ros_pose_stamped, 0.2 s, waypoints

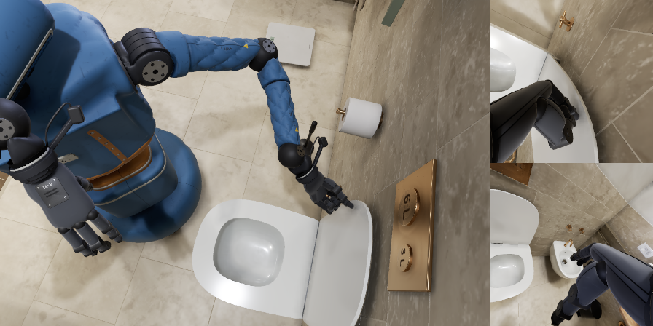R 431 28 589, 0 0 -100, 100 0 0, 96, tips 17 -13 122, 29 106 123, 6 107 125, -18 107 121. L 640 552 301, 94 33 8, -8 -2 100, 0, tips 23 -43 81, 23 -47 124, 6 -44 75, -13 -40 67. Camera 681 200 1168, -32 18 -93, 50 86 -1
right_pose: {position: {x: 0.4310, y: 0.0282, z: 0.5895}, orientation: {x: -0.707, y: -0.707, z: 0.002, w: 0.000}}
right_gripper: {position: 0.0960}
right_thumb: {thumb_x: 0.0168, thumb_y: -0.0127, thumb_z: 0.1219}
right_index: {index_x: 0.0291, index_y: 0.1059, index_z: 0.1235}
right_middle: {middle_x: 0.0056, middle_y: 0.1070, middle_z: 0.1246}
right_ring: {ring_x: -0.0180, ring_y: 0.1068, ring_z: 0.1211}
left_pose: {position: {x: 0.6403, y: 0.5520, z: 0.3007}, orientation: {x: 0.392, y: 0.553, z: 0.598, w: 0.428}}
left_gripper: {position: 0.0000}
left_thumb: {thumb_x: 0.0233, thumb_y: -0.0434, thumb_z: 0.0807}
left_index: {index_x: 0.0234, index_y: -0.0465, index_z: 0.1236}
left_middle: {middle_x: 0.0056, middle_y: -0.0438, middle_z: 0.0748}
left_ring: {ring_x: -0.0131, ring_y: -0.0403, ring_z: 0.0671}

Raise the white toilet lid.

right_pose: {position: {x: 0.4310, y: 0.0281, z: 0.5897}, orientation: {x: -0.707, y: -0.707, z: 0.001, w: 0.000}}
left_pose: {position: {x: 0.6458, y: 0.5581, z: 0.2987}, orientation: {x: 0.392, y: 0.554, z: 0.597, w: 0.428}}
left_thumb: {thumb_x: 0.0233, thumb_y: -0.0441, thumb_z: 0.0807}
left_index: {index_x: 0.0234, index_y: -0.0475, index_z: 0.1236}
left_middle: {middle_x: 0.0056, middle_y: -0.0436, middle_z: 0.0749}
left_ring: {ring_x: -0.0131, ring_y: -0.0403, ring_z: 0.0670}
